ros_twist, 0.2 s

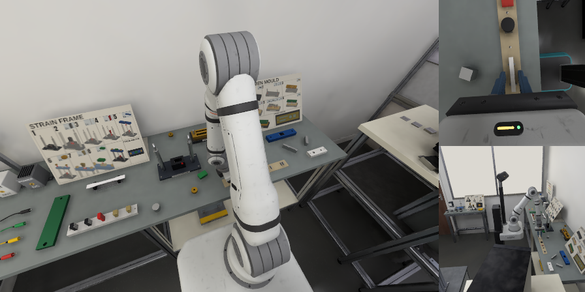R 380 -82 31, 0 -37 -93, -100 -1 1, 26. Base. Camera -2 124 734, 63 -22 -75, -33 -94 0

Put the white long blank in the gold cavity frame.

twist: {linear: {x: 0.001, y: 0.000, z: 0.004}, angular: {x: 0.00, y: 0.00, z: 0.00}}
gripper: {position: 0.022}
cmd_vel: {linear: {x: 0.000, y: 0.000}, angular: {z: 0.00}}
